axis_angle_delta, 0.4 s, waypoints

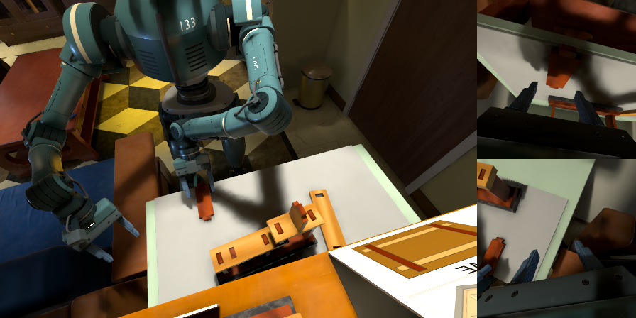R 545 -176 141, 32 31 -90, 71 -71 1, 70. L 374 11 65, 63 10 -77, -17 99 -1, 72. Base. Camera 710 155 705, -57 -1 -82, 8 99 -7

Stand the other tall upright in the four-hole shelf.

right position: 0.0 0.0 0.0
left position: 0.0 0.0 -4.0; rotation: 0.56 -0.38 -0.74 0.7
